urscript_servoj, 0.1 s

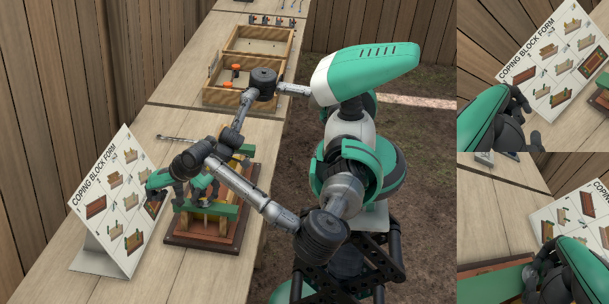R joints 102 9 -95 97 67 -59 50, 441 175 129, 0 0 -100, 69 73 0, 5, tips 18 32 106, 19 60 107, 6 44 69, -9 40 61, -21 40 56. L joints 141 81 -113 103 96 -72 8, 498 369 282, -1 0 -100, -97 26 1, 17, tips 16 -24 107, 17 -69 107, 6 -43 74, -10 -40 66, -22 -39 60. Torso joints 248. Base. Camera 156 1352 1148, 15 -81 -56, -98 -20 3
servoj([1.7756, 0.1529, -1.6563, 1.6864, 1.1695, -1.0232, 0.8705]) # right
rq_move(243) # right
set_thumb([0.018, 0.032, 0.106]) # right
set_index([0.019, 0.060, 0.107]) # right
set_middle([0.006, 0.044, 0.069]) # right
set_ring([-0.009, 0.040, 0.061]) # right
set_little([-0.021, 0.040, 0.056]) # right
servoj([2.4586, 1.4128, -1.9730, 1.8057, 1.6809, -1.2550, 0.1435]) # left
rq_move(210) # left
set_thumb([0.016, -0.024, 0.107]) # left
set_index([0.017, -0.069, 0.107]) # left
set_middle([0.006, -0.043, 0.074]) # left
set_ring([-0.010, -0.040, 0.066]) # left
set_little([-0.022, -0.039, 0.060]) # left
set_torso([0.248])
set_base([0.000, 0.000, 0.0000])

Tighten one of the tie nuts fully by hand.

servoj([1.7954, 0.0812, -1.6678, 1.6861, 1.0585, -1.2017, 1.2211]) # right
rq_move(255) # right
set_thumb([0.021, 0.056, 0.092]) # right
set_index([0.023, 0.038, 0.093]) # right
set_middle([0.006, 0.044, 0.066]) # right
set_ring([-0.010, 0.040, 0.060]) # right
set_little([-0.021, 0.040, 0.054]) # right
servoj([2.4588, 1.4120, -1.9727, 1.8031, 1.6822, -1.2550, 0.1418]) # left
rq_move(209) # left
set_index([0.017, -0.069, 0.108]) # left
set_ring([-0.010, -0.041, 0.065]) # left
set_little([-0.021, -0.039, 0.060]) # left
set_base([0.000, 0.000, 0.0002])
